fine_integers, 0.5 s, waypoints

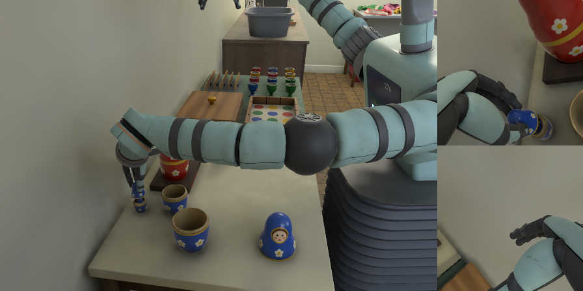R 533 -225 404, 0 0 -100, 100 0 0, 81, tips 13 -10 103, 18 89 104, 3 90 105. L 725 161 73, 0 0 -100, -58 82 0, 16, tips 13 -25 104, 20 -53 105, 6 -54 105. Base. Camera 531 755 508, 1 -87 -49, -100 -1 -1
53346,-22451,40427,22220,22206,34,8060,1259,-1034,10330,1784,8898,10428,338,8962,10529,72469,16099,7299,9535,-29901,-20,1583,1275,-2474,10420,2017,-5261,10470,566,-5373,10493,0,0,0

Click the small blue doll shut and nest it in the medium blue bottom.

53354,-22447,40422,22214,22198,35,8060,1258,-1032,10331,1784,8896,10429,337,8961,10529,72351,16021,6174,9603,-30093,27,64,1475,-3574,10120,1928,-4795,10321,466,-4773,10293,-6,-6,-1
